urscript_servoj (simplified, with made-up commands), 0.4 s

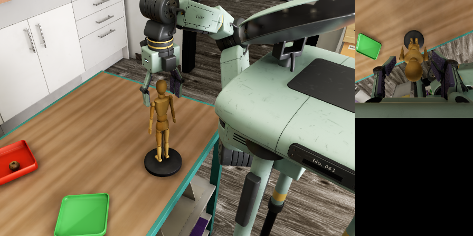R joints 53 124 -37 113 -33 113 104, 429 109 271, 0 0 -100, -22 -98 0, 84. Torso joints 598. Base. Camera -57 606 741, 51 -60 -62, -75 -66 1
servoj([0.9167, 2.1602, -0.6435, 1.9794, -0.5694, 1.9682, 1.8091])
rq_move(77)
set_torso([0.598])
set_base([0.000, 0.000, 0.0000])

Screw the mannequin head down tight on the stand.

servoj([0.8659, 2.1535, -0.6298, 1.9354, -0.5736, 2.0169, 1.5558])
rq_move(162)
